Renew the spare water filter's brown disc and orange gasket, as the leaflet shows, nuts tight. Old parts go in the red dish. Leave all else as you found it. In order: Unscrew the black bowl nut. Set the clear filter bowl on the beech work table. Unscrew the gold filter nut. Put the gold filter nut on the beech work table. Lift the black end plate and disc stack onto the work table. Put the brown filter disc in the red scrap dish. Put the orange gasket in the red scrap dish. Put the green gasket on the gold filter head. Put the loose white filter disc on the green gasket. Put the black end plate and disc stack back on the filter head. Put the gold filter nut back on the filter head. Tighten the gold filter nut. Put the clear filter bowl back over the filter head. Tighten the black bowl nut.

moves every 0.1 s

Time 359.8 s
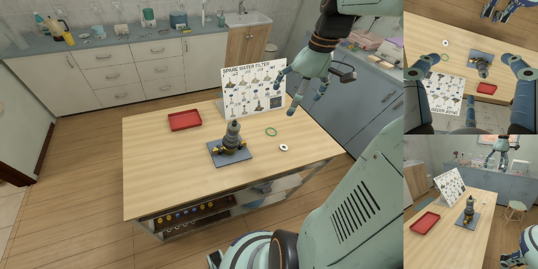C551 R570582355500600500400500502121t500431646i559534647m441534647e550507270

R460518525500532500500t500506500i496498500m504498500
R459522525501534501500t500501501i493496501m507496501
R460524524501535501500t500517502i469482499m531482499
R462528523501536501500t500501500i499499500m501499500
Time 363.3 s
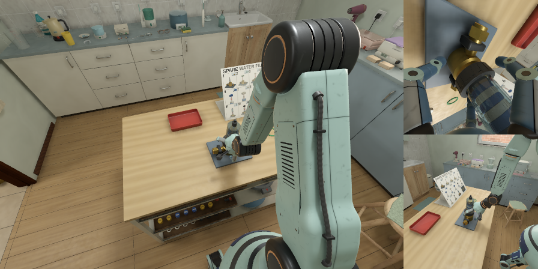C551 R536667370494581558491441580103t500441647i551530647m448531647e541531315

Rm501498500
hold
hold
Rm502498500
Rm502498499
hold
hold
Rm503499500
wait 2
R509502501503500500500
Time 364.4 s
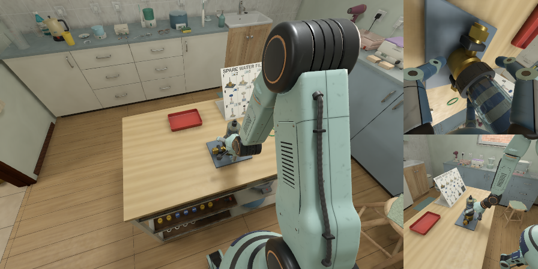C551 R536667370493581558492441581102t500441647i551530647m448530646e541531315

R518504501504500500500m503498501
R515503489500500499500m500500501
R510499477495500499500
R513498473494500499500i493497500
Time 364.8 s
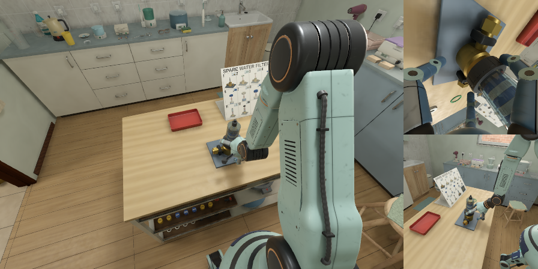C551 R542668365494581558491442581106t500441647i558532646m450529647e544531315

R521498478496501499500i491496501m499501500
R528499487i489496501
R528500493498501500500i488498501
R508500492498501500500i486498501
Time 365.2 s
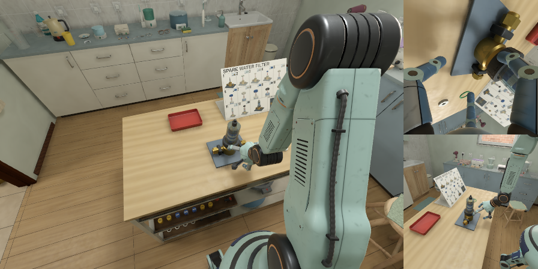C551 R551667358494583555490445583104t500441647i557525646m449530647e551529313

R482500487498501500500i487502501
R453500486i496502500
R436500490i503503500
R444500500i505502500
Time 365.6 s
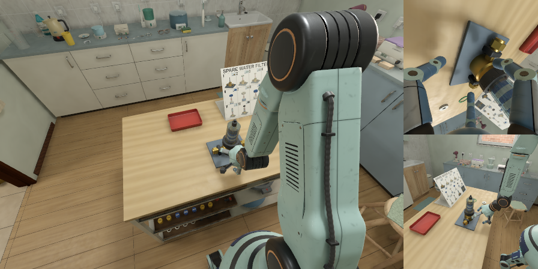C551 R535667353495584553491446584099t500441647i546528647m449530647e539528311

R463500509501500500500i505501500
R494500511
R517500514502499501500
R525501520503499501500m499506500
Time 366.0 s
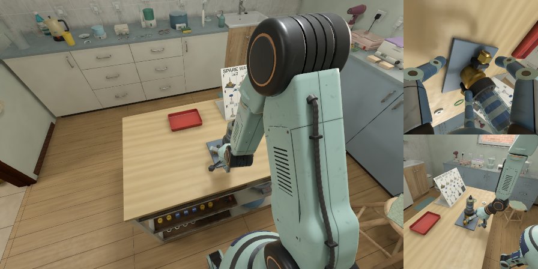C551 R529667357495584555491445583098t500441647i551529647m451521646e535528311

R521501527504499501500m496508500
R510501532505499501500m500511500
R504501531506499501500m503511500
R512501521505499500500m507509500
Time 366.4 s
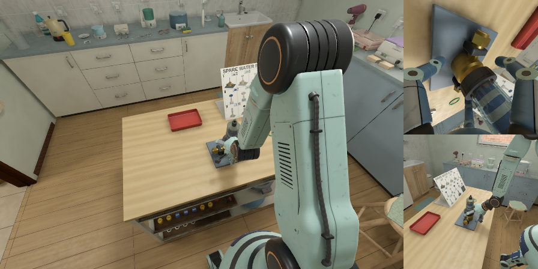C551 R535668368494580560492439579105t500441647i551529647m443529646e539532316

R522500507m508506500
R520498490497500499500m504499501
R512498477494500499500m501496501
R514498473495500500500i494499500
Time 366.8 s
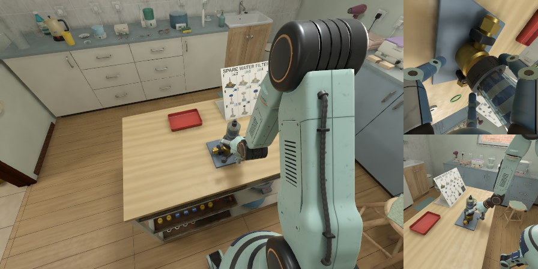C551 R541667366494581558491442581107t500441647i557531646m450533647e544531315

R522498477496500500500i492499500m499497500
R528499486497500500500i491499501
R528499493i489499501
R509500491498501500500i487499501
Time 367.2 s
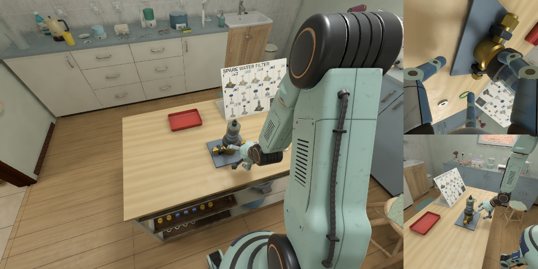C551 R551667358493583555490445583106t500441647i558527646m449530647e551528313

R484500487498502499500i487500501
R454500487i495502500
R436500490499501500500i502502500
R443501499500500500500i504502500
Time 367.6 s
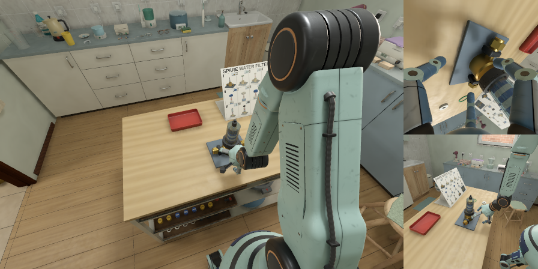C551 R535667353495585553491447584099t500441647i547529647m449530647e538527310

R464500508501500501500
R495500512502500501500
R518500514
R525501520502499501500i501500500
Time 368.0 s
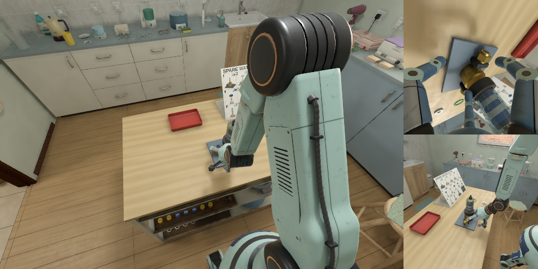C551 R529667357495584555491445583098t500441647i550530647m451522646e535528311

R520501527503499501500m496508500
R510501532506499501500
R504501531507499500500m502508501
R512501521505499500500m506507501
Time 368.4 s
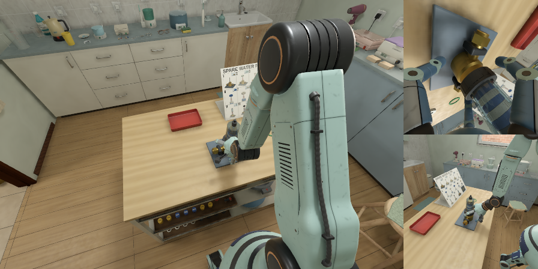C551 R534667368494580560492439579106t500441647i551529647m442528646e539532315

R523500508502499500500m508505501
R520498490497500500500m505501500
R513497476494500499500m502498500
R514498472494500499500m500497500
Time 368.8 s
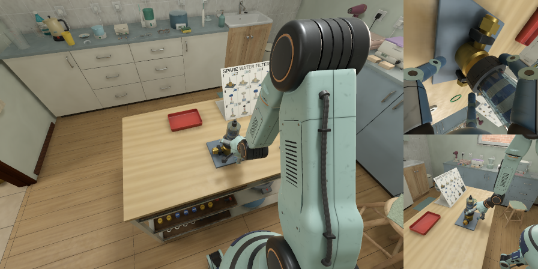C551 R542667365494581558491442581107t500441647i558531646m449532647e544530314

R521498478496500500500i491498501
R528499486i490498501
R528499493498501500500i489499501
R509500491i487499501
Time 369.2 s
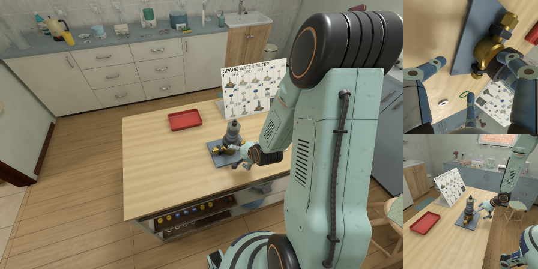C551 R551666358494584554490445583104t500441647i556526646m448530647e551528312

R483500487498501499500i488503501
R453500486i496502500
R436500490i503502500
R443500500501500501500
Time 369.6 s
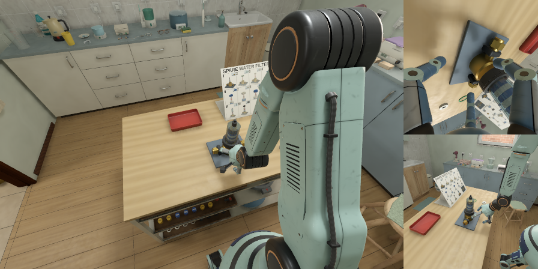C551 R535666353495585553490447584100t500441647i547529647m448530647e539527310

R463500509502500501500i504501500
R495500511
R517500514m502503500
R525501520502499501500i501500500
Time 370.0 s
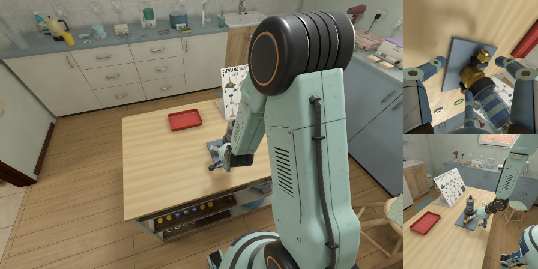C551 R529666357495584554491445583098t500441647i550530647m450521646e535528310

R521501527504499501500m498510501
R515501531506499501500m500512501
R510501531507499500500m503511501
R506501520
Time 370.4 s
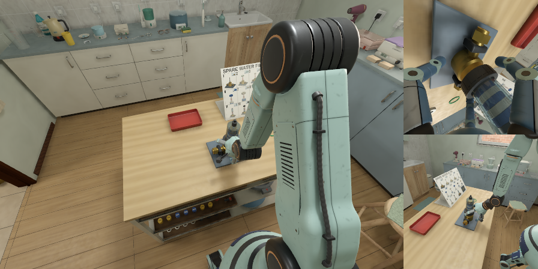C551 R536667368494579561492439579104t500441647i551529647m446531647e540531315

Rm504502500
Rm502497500
Rm501496500
hold
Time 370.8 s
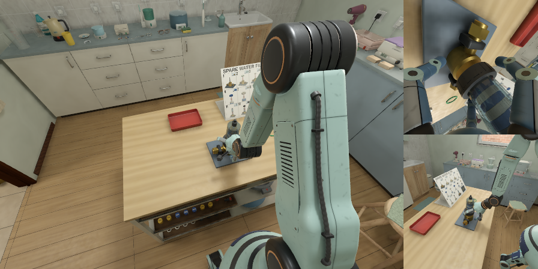C551 R537667370494579561491438578102t500441647i551529647m449531647e541532316

hold
hold
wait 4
R508501502500500501500
R515502501
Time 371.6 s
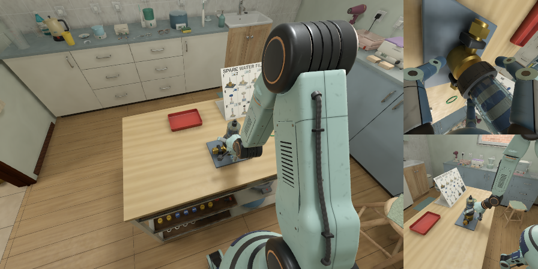C551 R538667371494579561491438578102t500441647i551529647m449530647e542532316

R513500489497500500500
R509498476494500500500
R513498473495500500500i493497500
R521499477496500500500i491497500
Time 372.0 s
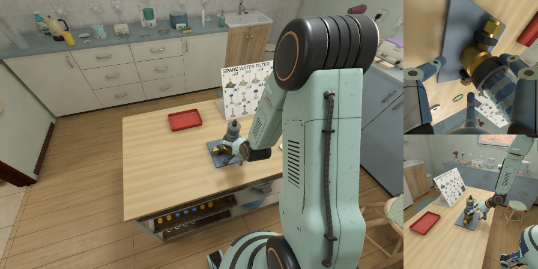C551 R543667363493582557491443581107t500441647i558531646m449530647e546529314

R528500486497500500500i490497500
R528500493498501499500i488498501
R508500492498502499500i486498501
R482500487498502500500i487500502
